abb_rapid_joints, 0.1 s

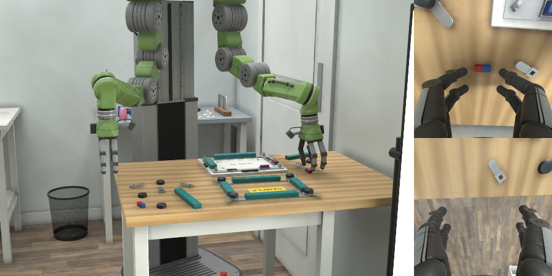R joints 50 -28 62 71 130 134 103, 306 -464 73, 0 0 -100, 92 -38 -1, 126, tips 18 -74 147, 18 74 147, -18 74 147, -18 -74 147. L joints -3 4 56 28 26 -104 16, 571 200 29, 4 11 -99, -94 35 0, 56, tips 19 36 147, 18 -36 146, -18 -36 146, -18 35 146. Torso joints 759. Base. Camera 1862 -1165 509, -80 56 -20, 57 82 0
T_ROB_R: MoveAbsJ [49.9,-28.0,62.5,71.2,130.2,134.3,102.8], vmax, fine, tool0;
T_ROB_R: g_MoveTo 126.1;
T_ROB_R: Set_thumb [18.4,-73.8,146.7];
T_ROB_R: Set_index [18.4,73.7,146.7];
T_ROB_R: Set_middle [-18.4,73.7,146.7];
T_ROB_R: Set_ring [-18.4,-73.7,146.7];
T_ROB_L: MoveAbsJ [-3.0,4.1,56.4,27.5,25.9,-103.9,15.7], vmax, fine, tool0;
T_ROB_L: g_MoveTo 56.2;
T_ROB_L: Set_thumb [18.6,35.8,146.5];
T_ROB_L: Set_index [18.4,-36.4,146.5];
T_ROB_L: Set_middle [-18.4,-35.7,146.2];
T_ROB_L: Set_ring [-18.4,35.3,146.3];
Set_torso [758.6];
Set_base [0.0,0.0,0.0];

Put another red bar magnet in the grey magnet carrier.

T_ROB_R: Set_middle [-18.4,73.6,146.7];
T_ROB_L: MoveAbsJ [-2.9,4.7,55.2,27.4,25.4,-102.8,15.1], vmax, fine, tool0;
T_ROB_L: g_MoveTo 50.7;
T_ROB_L: Set_thumb [18.6,30.8,146.5];
T_ROB_L: Set_index [18.4,-31.4,146.4];
T_ROB_L: Set_middle [-18.4,-30.7,146.2];
T_ROB_L: Set_ring [-18.4,30.3,146.3];
